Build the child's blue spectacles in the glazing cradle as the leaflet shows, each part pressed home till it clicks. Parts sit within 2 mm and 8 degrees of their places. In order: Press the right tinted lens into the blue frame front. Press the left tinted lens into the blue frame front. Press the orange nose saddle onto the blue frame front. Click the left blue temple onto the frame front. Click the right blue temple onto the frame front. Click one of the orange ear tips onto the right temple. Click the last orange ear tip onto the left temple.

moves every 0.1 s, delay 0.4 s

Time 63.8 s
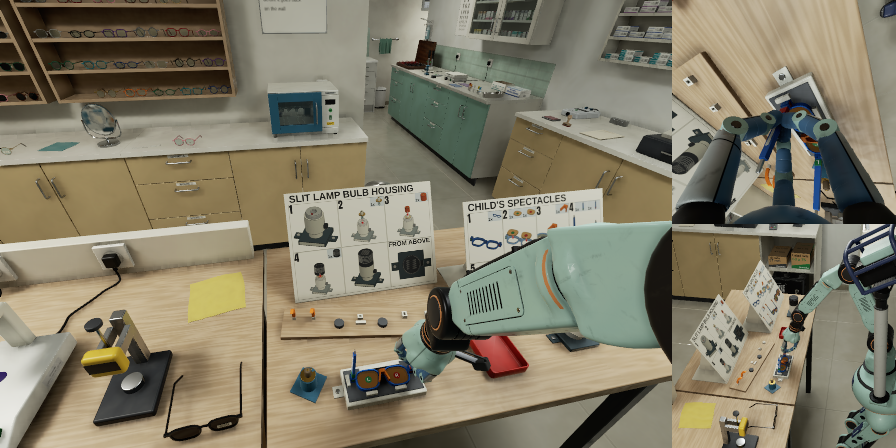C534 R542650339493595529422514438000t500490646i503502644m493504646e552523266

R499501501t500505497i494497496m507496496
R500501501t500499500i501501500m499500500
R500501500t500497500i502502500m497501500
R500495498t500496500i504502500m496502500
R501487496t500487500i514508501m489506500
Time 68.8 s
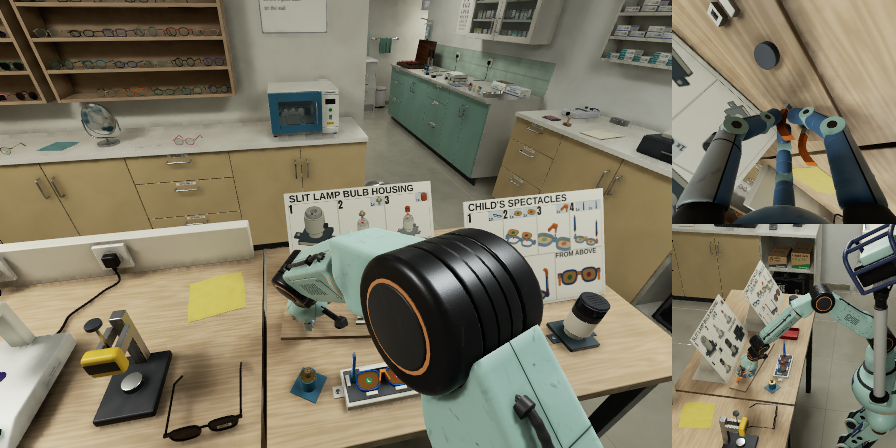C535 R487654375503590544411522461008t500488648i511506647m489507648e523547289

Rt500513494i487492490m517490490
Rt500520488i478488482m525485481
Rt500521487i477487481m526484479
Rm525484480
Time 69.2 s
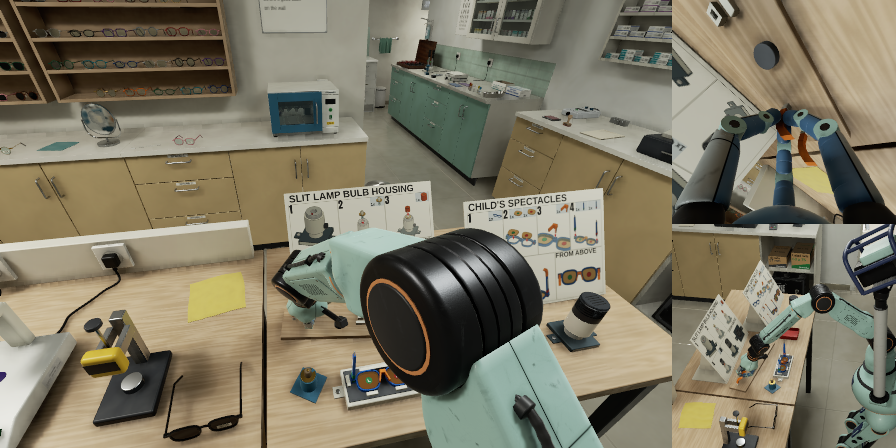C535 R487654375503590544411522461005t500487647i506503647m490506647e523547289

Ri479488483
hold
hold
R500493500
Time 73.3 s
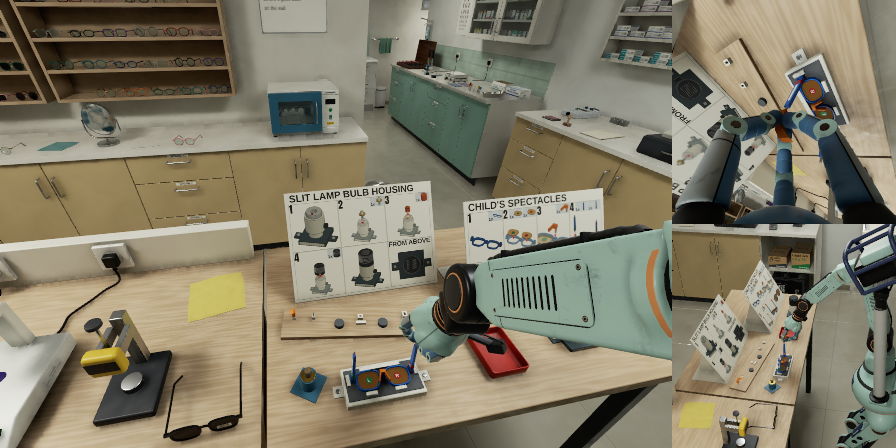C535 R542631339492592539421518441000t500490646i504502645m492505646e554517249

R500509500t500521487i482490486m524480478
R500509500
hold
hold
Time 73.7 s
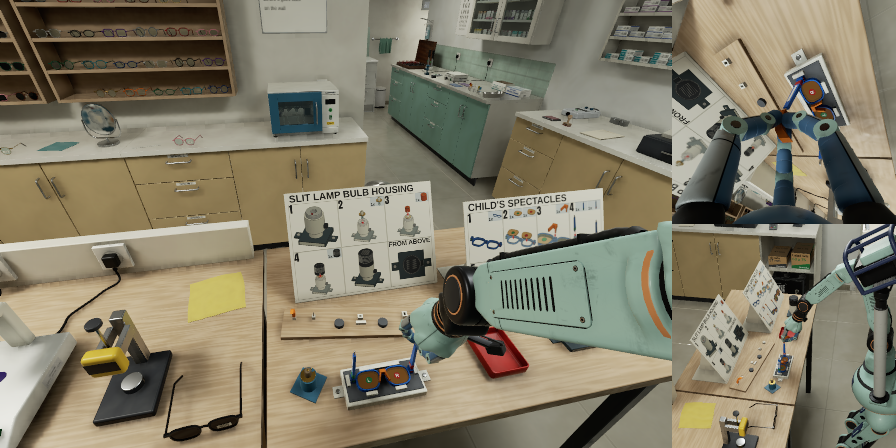C534 R542632339492592539421518441000t500490646i503502644m492505646e554517250

Ri483490488m524481479
hold
Rt500516491i487493491m519486485
R499503500t500506497i495497497m507494496
R499501500t500499500i501500500m499500500
Rt500497500i503502500m498501500
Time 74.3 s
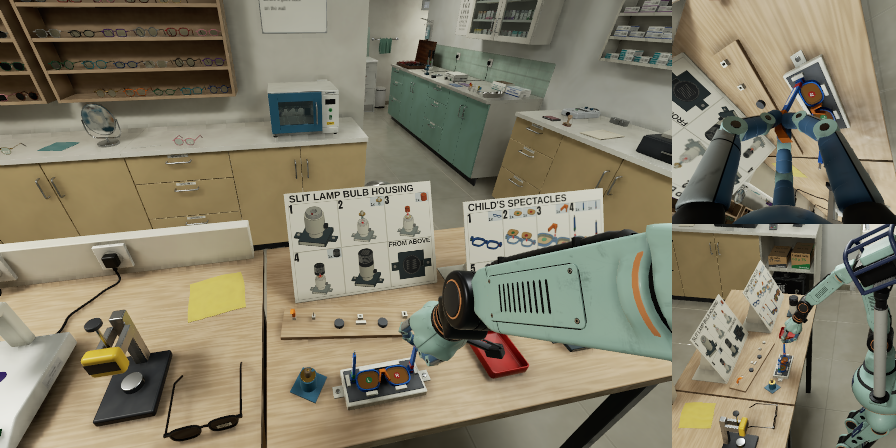C534 R542633339492591540421518441000t500490646i503502644m492505646e554517251

R500500500t500496500i504503500m496502500
R501494498t500488500i514509501m490506500
R501486495500499500500t500488500m490506500
R501479491500498500500t500494500m494504500
R498476491500497499500t500500501i504502501
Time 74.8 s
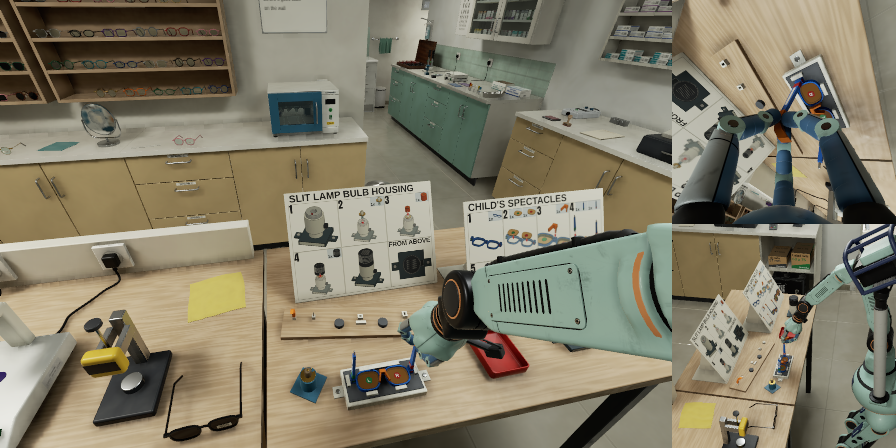C535 R542633339492592539421518441005t500487646i505503645m490506646e554517250

R486475496501494496500t500502500i502501501
R472478503501490494500
R461487511500487494500
R454496518500485495500
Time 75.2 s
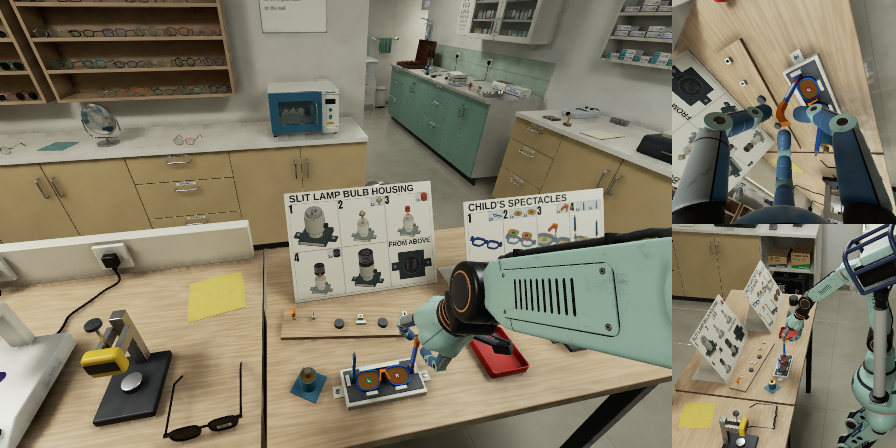C535 R542626336491592539422518440029t500476646i518511646m481511646e554516245

R452502522500484497500
R454506523500484498500
R454510523501483499500
R455512523502484499500
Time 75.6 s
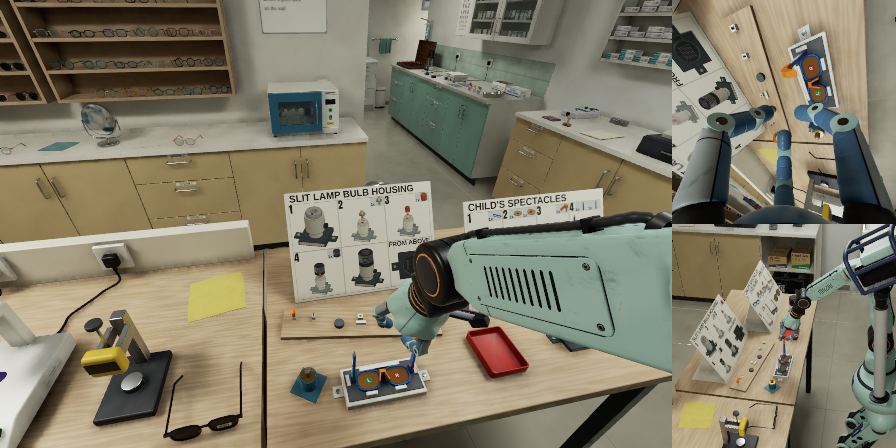C534 R529618339493592539435525428029t500478646i519511647m481512646e554515242

R456514524503485497500
R457516525504485494500
R457519526505486492500
R459521525505488490500
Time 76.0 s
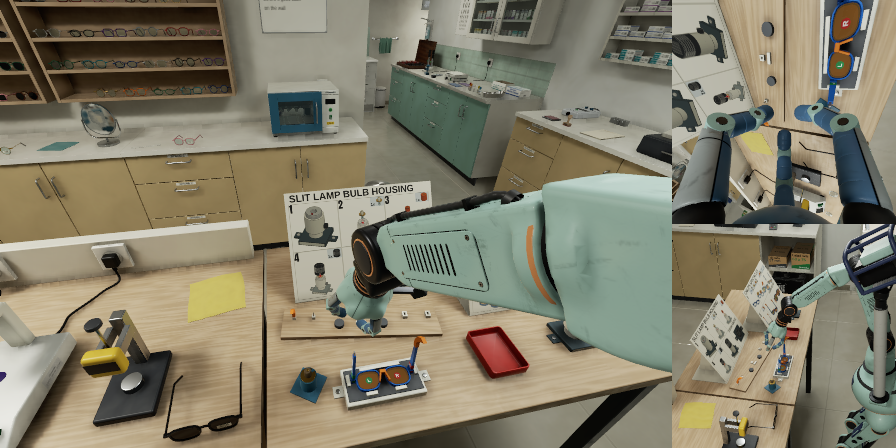C535 R508621348487592537456528415029t500478646i519511647m481512646e547519255

R463521524505490489500
R468521522505491489500
R477520519504492492500
R484519515503493494500
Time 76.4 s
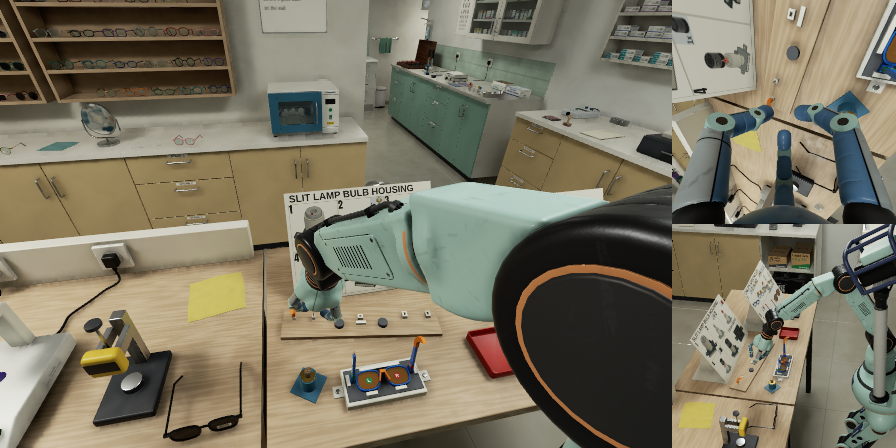C535 R489629359489592539478536409029t500478646i519511647m481512646e537527269

R491516511502495496500
R496512508501496497500
R499507505
R500503501
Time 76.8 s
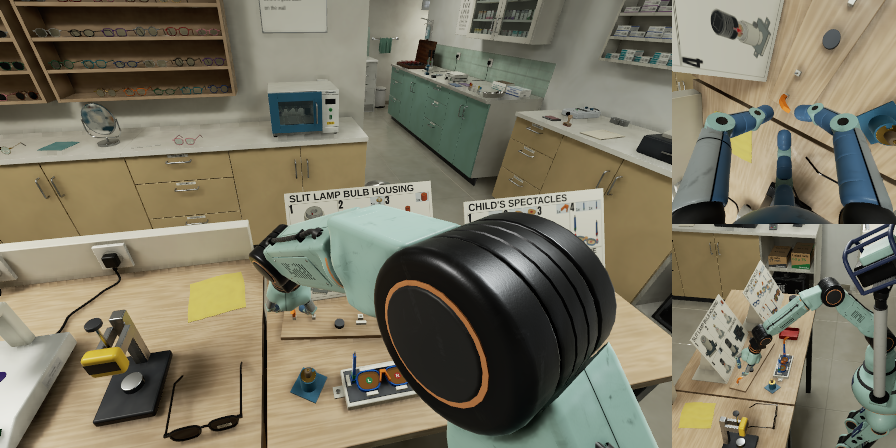C535 R477638369497590543496543410029t500478646i519511647m481512646e525538279

hold
hold
R499508503501500500500
R499517507
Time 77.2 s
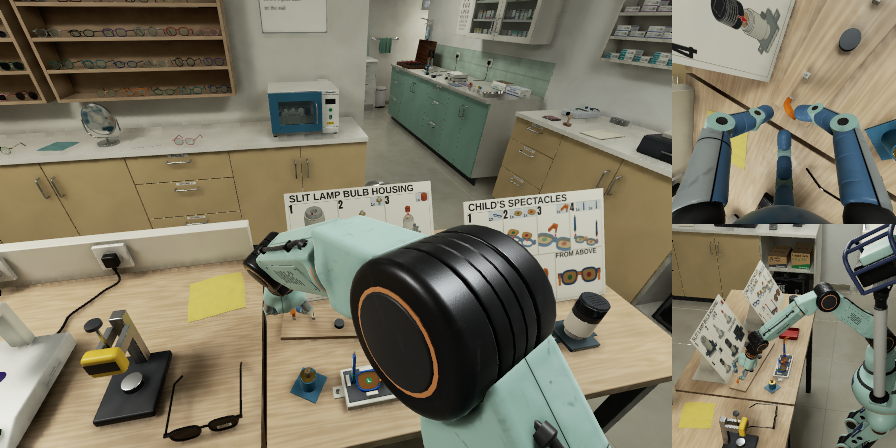C535 R475642371499590544503544410029t500478646i519511647m481512646e521543283

R499521509501499500500
R499520509
R500516508
R500512506
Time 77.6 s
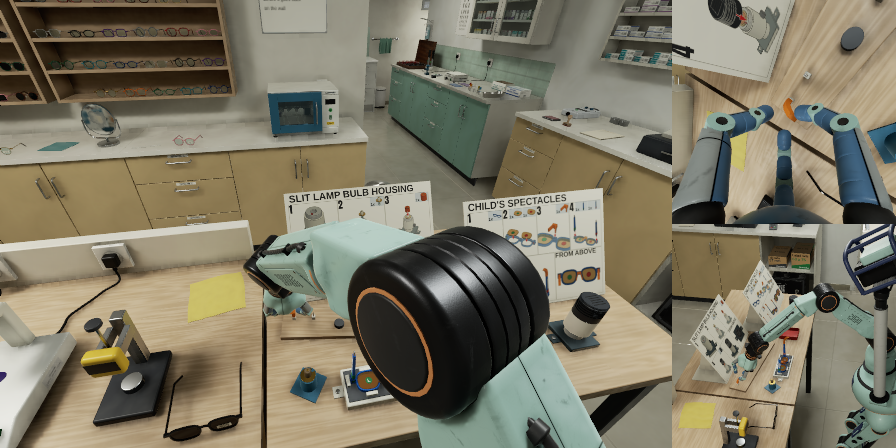C534 R475644372499590544503544410029t500478646i519511647m481512646e520544284

R500507504
hold
hold
R500500499
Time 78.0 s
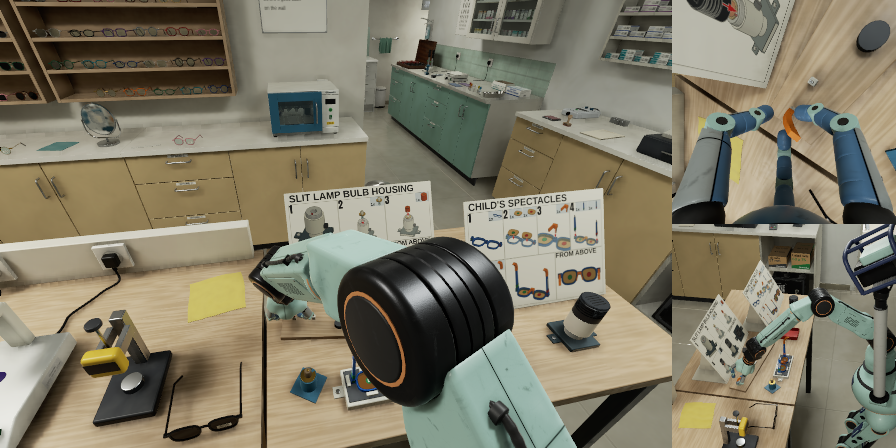C535 R474652376498589545503545411029t500478646i519511647m481512646e518549288

Rt500504500i496497500m504497500
hold
Rt500504500i496497500m504497500
Rt500504500i495498500m504498500
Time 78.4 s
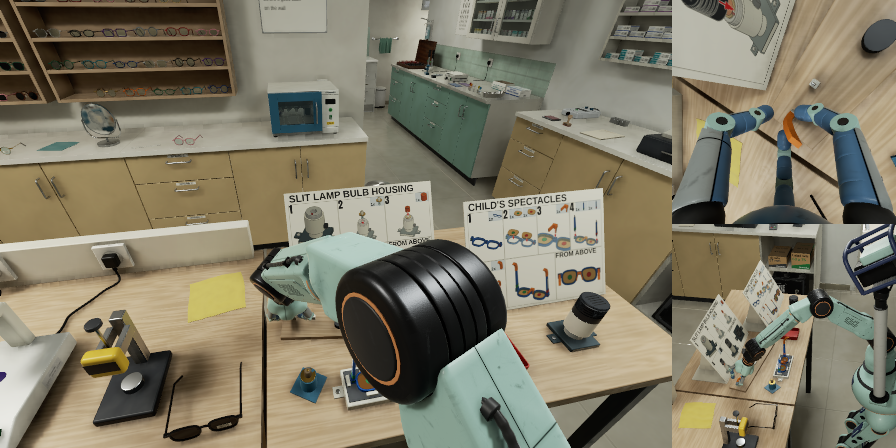C535 R474653377498589545503545411029t500478646i519511647m481512646e518551289

Rt500504500i495498500m504498500
Rt500504500i495497500m504498500
Rt500504500i495497500m504497500
Rt500504500i495497500m504497500
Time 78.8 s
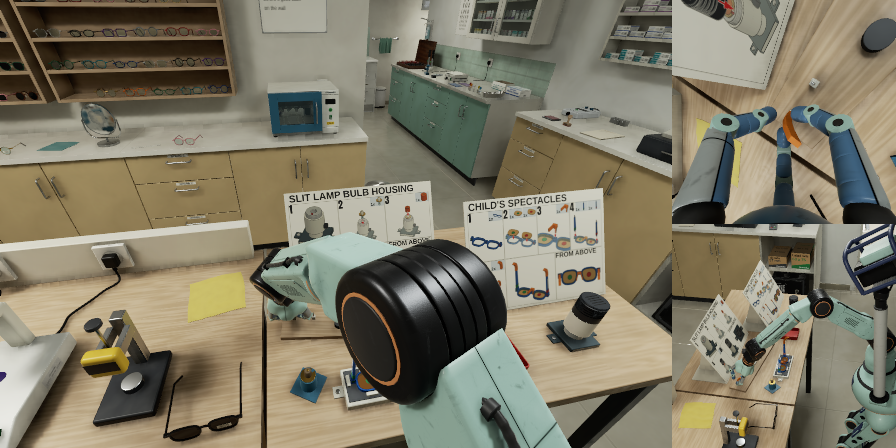C535 R474654377498589545503545411019t500482646i515509647m485509647e518551289

Rt500504500i499500499m505497500
Rt500504500m500500499
Rt500504500m500501499
Rt500501500i498499499m502499499
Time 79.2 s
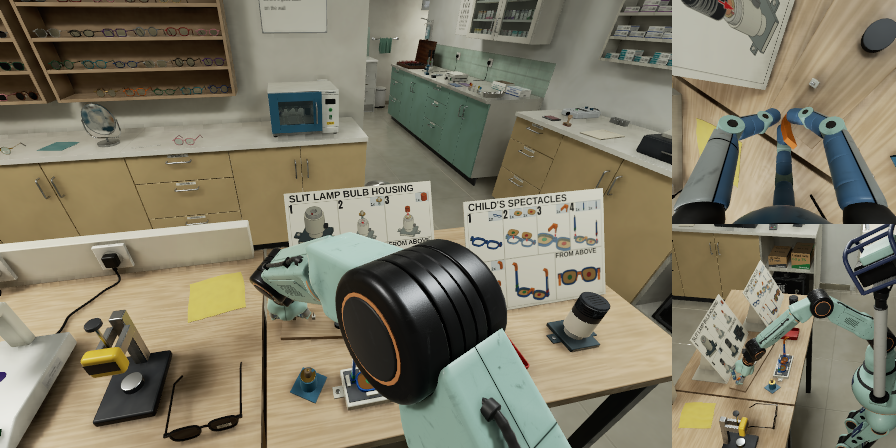C535 R474653377498589545503545411009t500487646i511506647m489506647e518551289

Rt500506496i488493494m513493493
Rt500512492i481489488m521488487
Rt500513492i480489487m521489487
Ri481491488
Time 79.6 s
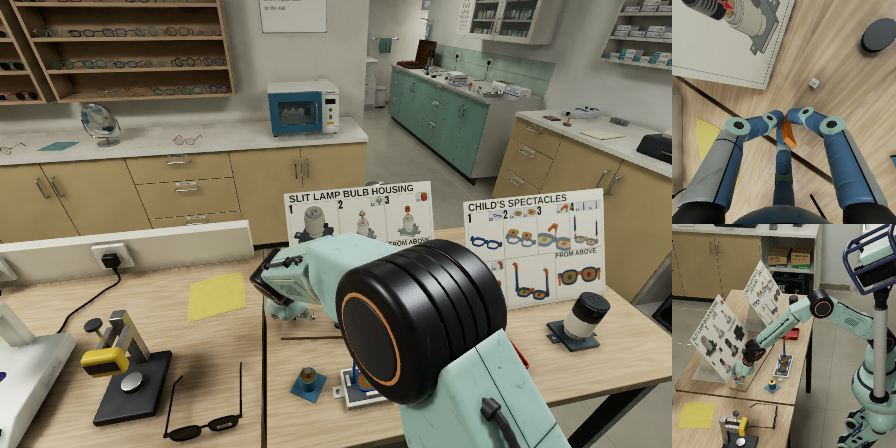C535 R474653377498589545503545411006t500492647i511506647m489506647e518551289

Rm519490488
hold
Ri480491488
R500499500
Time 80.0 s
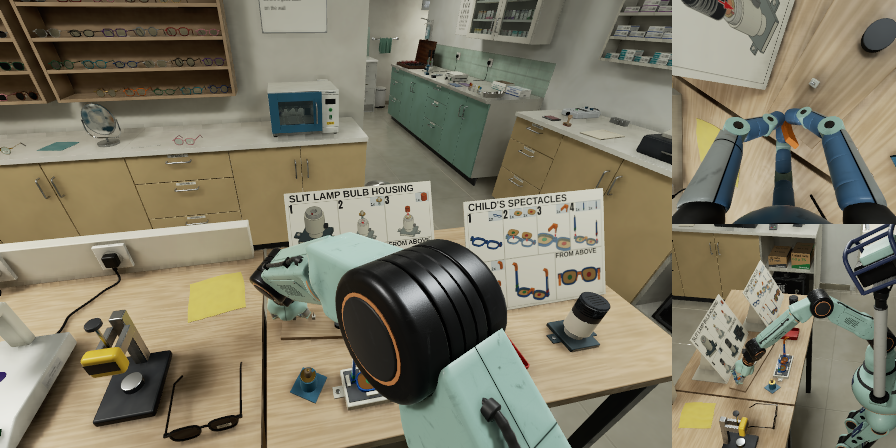C535 R474654377498589545503545411002t500493645i510504646m492504646e518551289

R500493500
R500486499
R502480497500499501500
R505477494499498502500
R512472488498496503500
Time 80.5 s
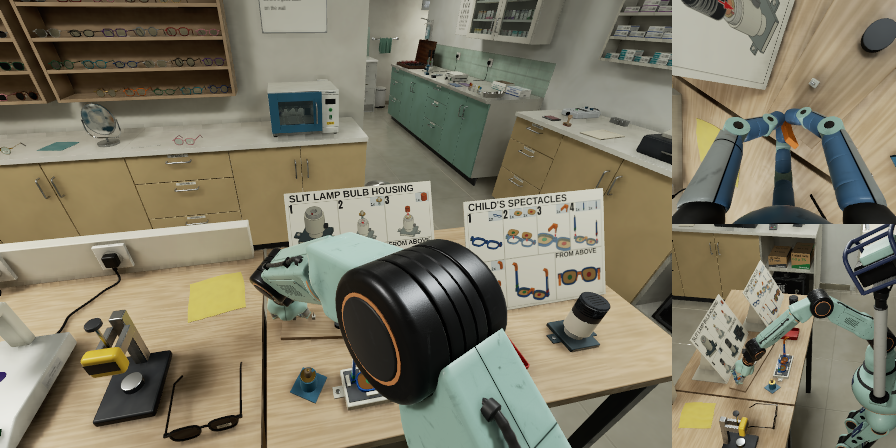C535 R474653377498589545503545411002t500493645i509504646m491504646e518550289

R518471480497495504500
R523472474497495505500t500513493i479491486m521491486
R526474470497495505500t500515491i477490484m523489484
R528477467497495503500t500516490i474489482m525488482
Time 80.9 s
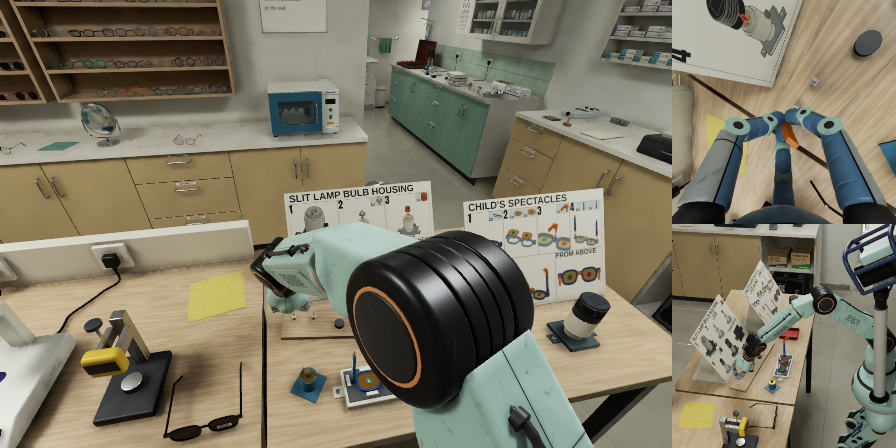C535 R475645375496589545504545411002t500493645i509504646m491504646e521545286

R529480466497496500500t500517489i473488480m527487480
R529483465498498498500
R529486464500499497500
R528489466500499497500
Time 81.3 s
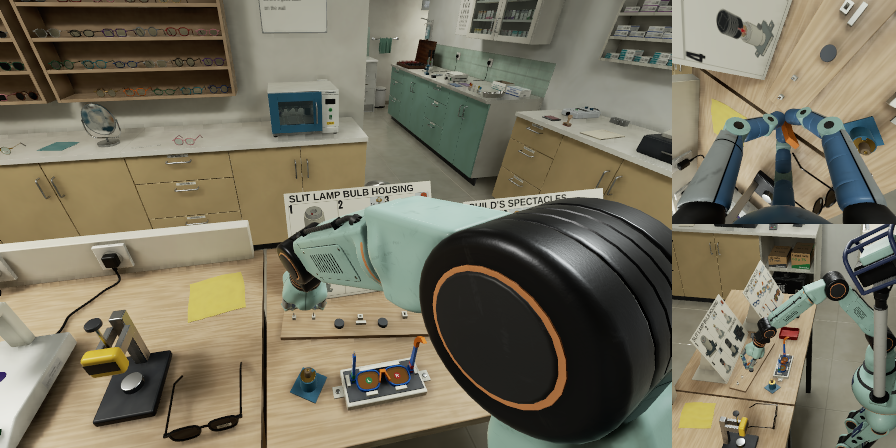C535 R485633364486590541508542410001t500493645i509504646m492504646e532532275

R527493469499498497500
R522498474499498498500
R516502480
R511506487499499500500t500514492i476490483m524489483
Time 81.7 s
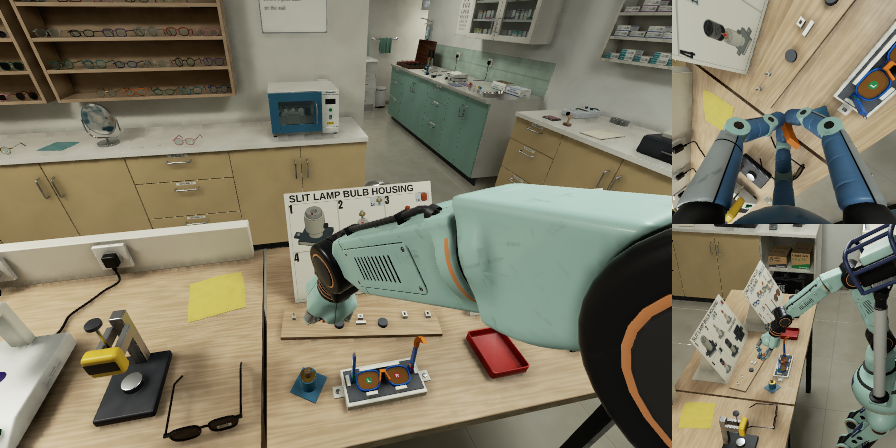C535 R497625349486591539512541410001t500494645i509504646m492504646e542521260

R507509493t500510494i480492487m520492487
R504506497499499500500
R501502499
Ri479493487
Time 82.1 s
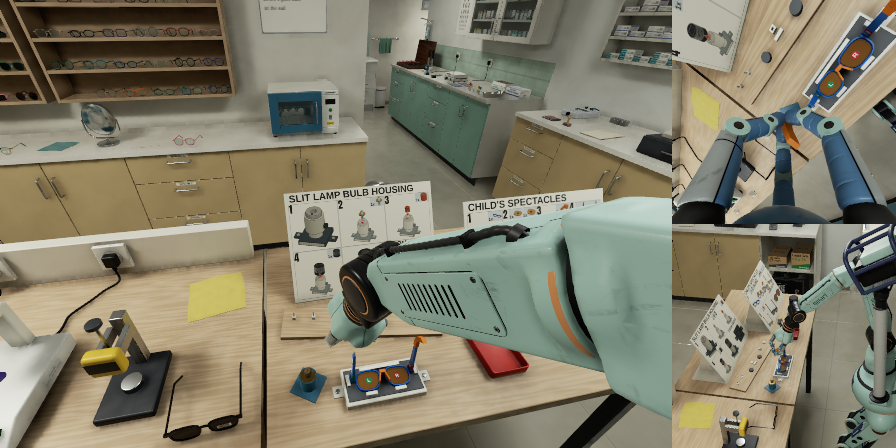C535 R507624337487591539515541410001t500494645i509504646m492504646e548517249

hold
hold
R502501500499499498500
R504502501498498497500
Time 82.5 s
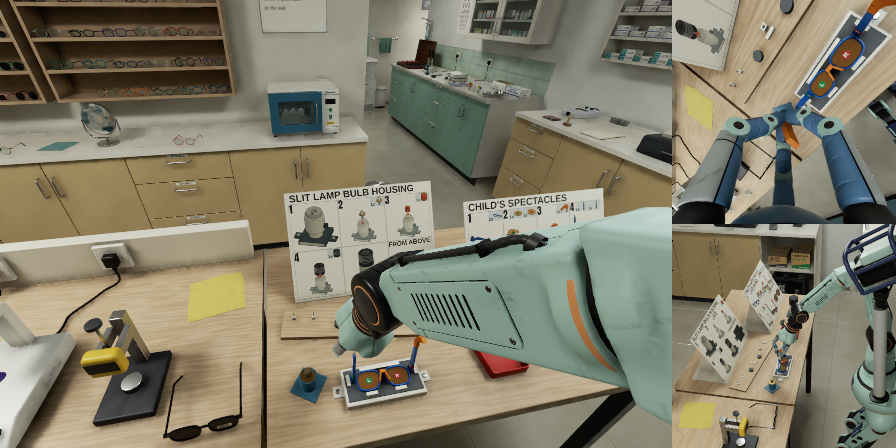C535 R509626335486591538516540410001t500493645i509504646m492504646e549517249

R504503501498498498500
R502504501
R500505500
R500506500
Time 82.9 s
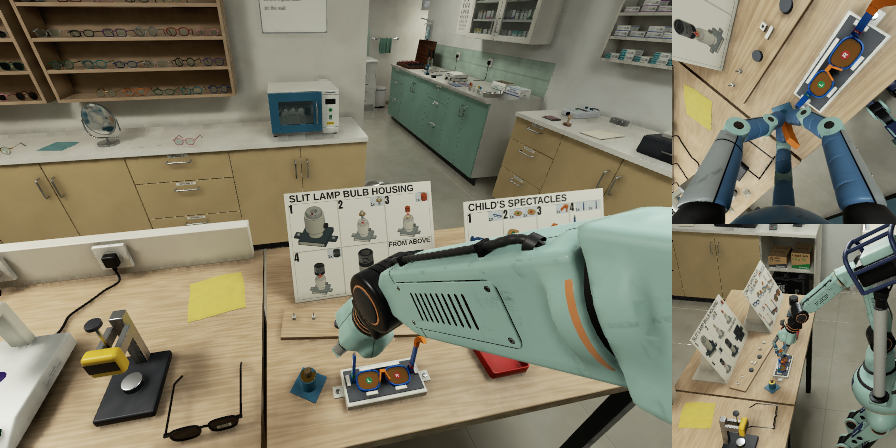C535 R509626335486592538517540410001t500493645i509504646m491504646e549517249

R500506500
R500504500
hold
Rt500512493i476492484m523491485
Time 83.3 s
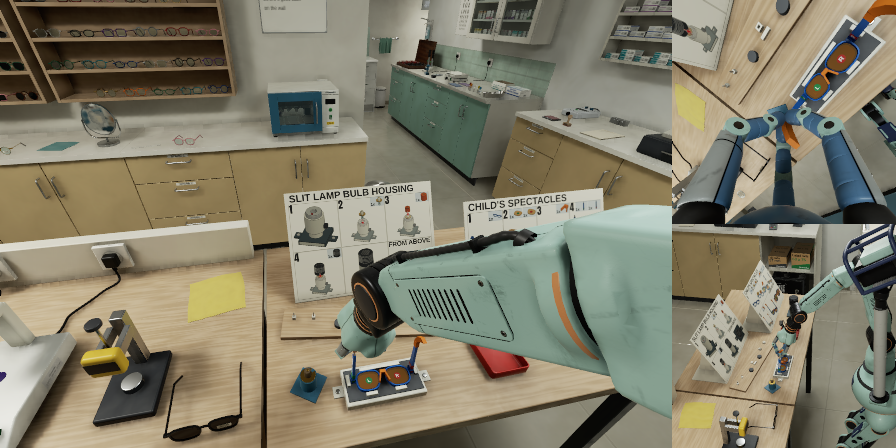C535 R511628335488593535520537409001t500493645i509504646m491504646e548517251

Rt500514492i474490482m525490483
Rt500516490i472489479m528488480
R500503500
R500507500
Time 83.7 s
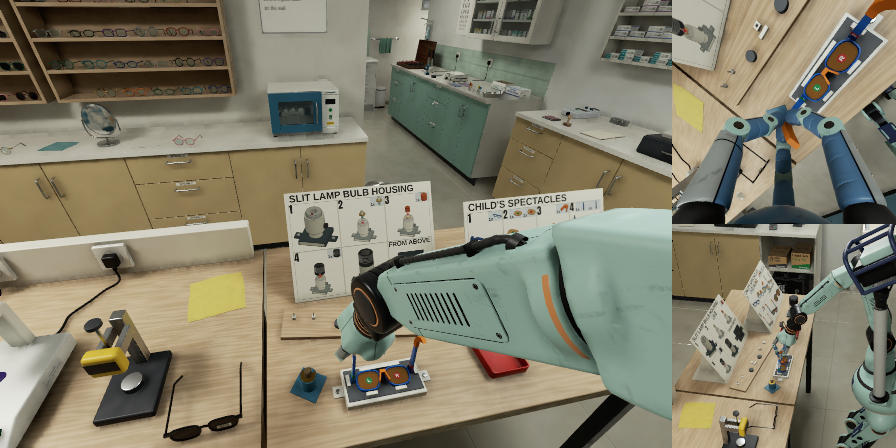C535 R511629335488593536519537409001t500493645i509504646m491504646e548518252

R500509500
R500509500
R501508500
R501507500
hold
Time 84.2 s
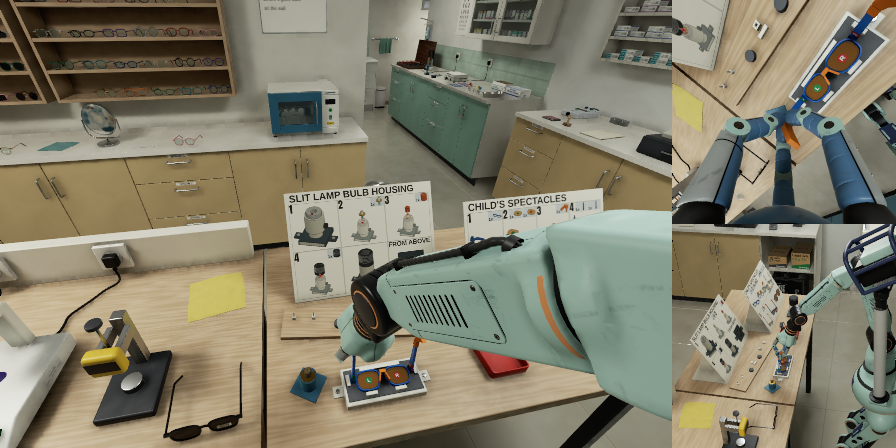C534 R511631335488593536519538409001t500494645i509504646m491504646e548518252

hold
R500502500t500511494i480492487m521492487
R500501500t500503498i494498497m507497497
R500501500t500499500i501501500m499500500
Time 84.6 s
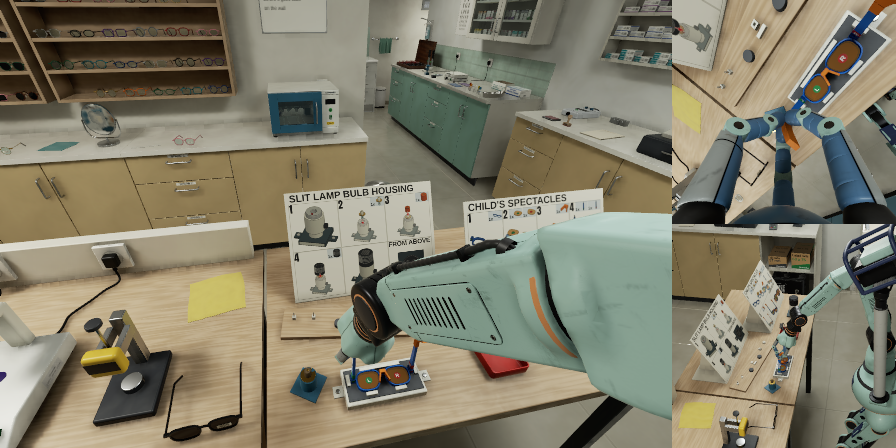C534 R511632335488593536519538409001t500494645i508504646m491503646e547518253

R500500500t500497500i502501500m497502500
R501496498t500495500i504503500m495503500
R501490495t500480500i516510499m484511499
R502484493t500480501i516510500m485510500
R503479492t500486501i511507501m489507500
R503476487m496503500
R503473481m499501500
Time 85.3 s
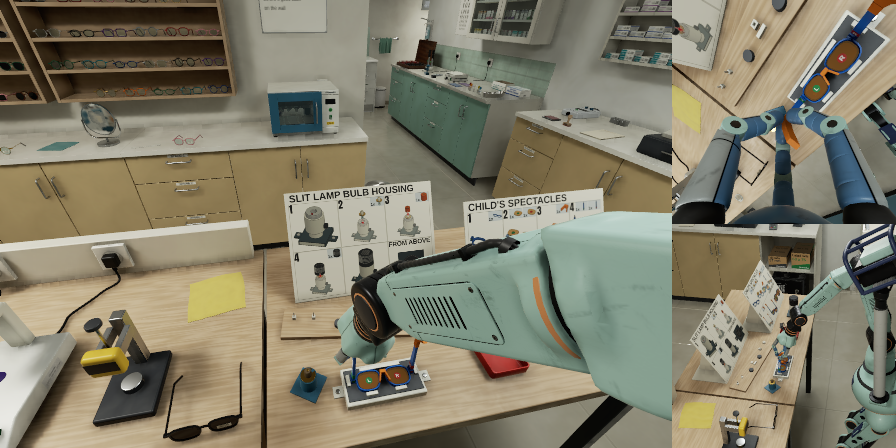C535 R511631335488593536519537409008t500490645i512506646m488505647e548518252

R504473478
R504474478
R504479481
R503483485
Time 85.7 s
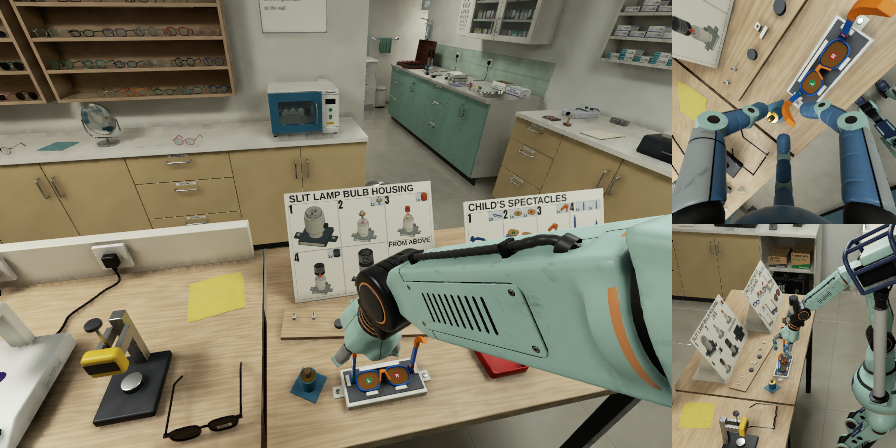C535 R512622331488593536520537409043t500471646i526515647m474514646e551515244

R501488489
R501491492
R501495496
hold
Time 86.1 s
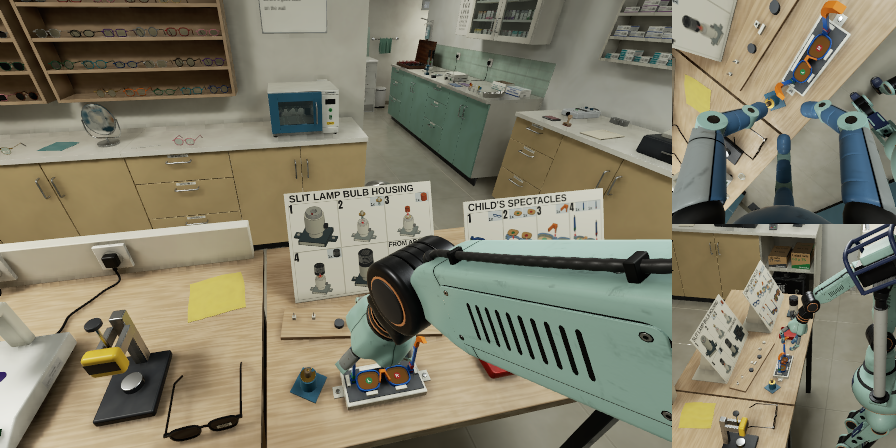C534 R514611321488592536519538409044t500470646i526515647m474515646e557513231

hold
hold
hold
hold
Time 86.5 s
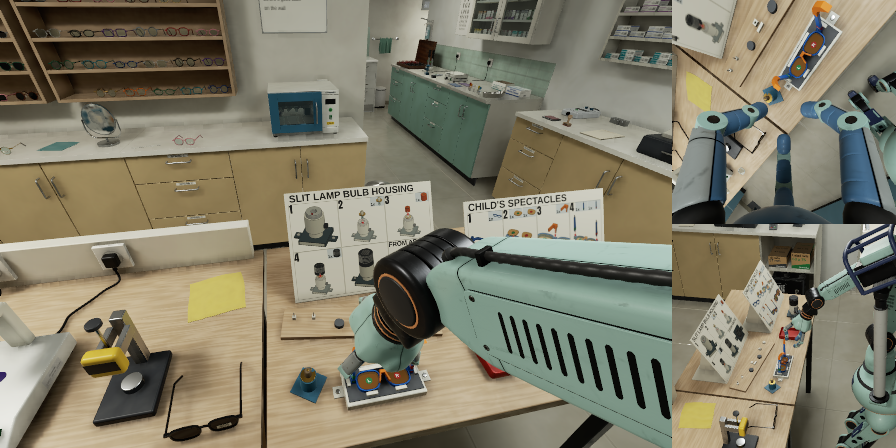C535 R515607318488593536519538409044t500470646i526515647m474515646e560513226

hold
hold
hold
hold
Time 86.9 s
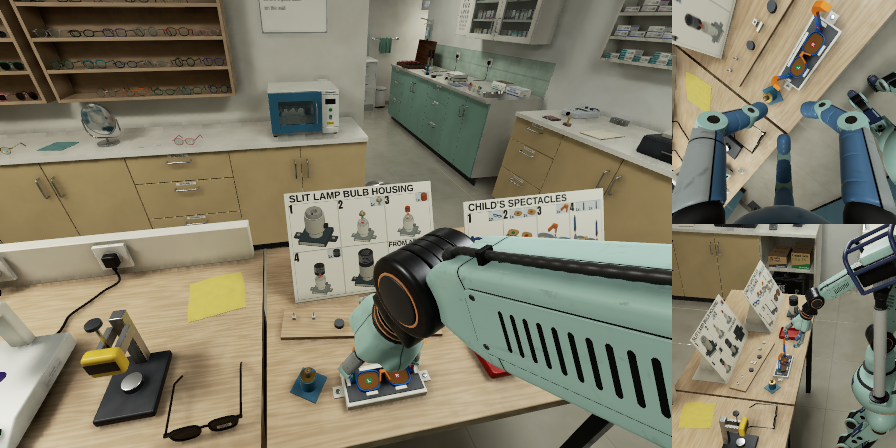C535 R515607318488593536520537409044t500470646i526515647m474515646e560513226

hold
hold
hold
hold
